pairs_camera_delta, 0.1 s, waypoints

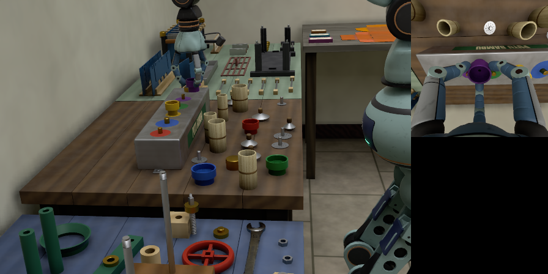R -36 -167 1586, 7 94 35, -65 30 -70, 38, tips 0 -27 146, 23 13 146, -24 14 146. Base. Camera 1352, -6 -93 -35

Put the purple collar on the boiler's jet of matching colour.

position x=-26 y=-11 z=+28 rotation rx=+0.3 ry=+1.4 rz=+0.6 grip=-15 thumb thumb_x=+0 thumb_y=+13 thumb_z=-5 index index_x=-17 index_y=-9 index_z=-8 middle middle_x=+17 middle_y=-10 middle_z=-8 | base forward=+0 left=+0 turn_left=+0.0
